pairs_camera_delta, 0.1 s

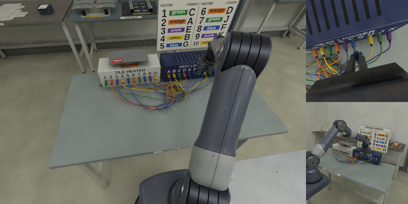R 271 -167 852, -8 35 93, 98 -16 15, 13. Base. Head -9 50. Camera 648, 1 -64 -77

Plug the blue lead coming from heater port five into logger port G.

position x=+18 y=-1 z=+33 rotation rx=-0.2 ry=+2.3 rz=+2.4 grip=-13 | base forward=+0 left=+0 turn_left=+0.0
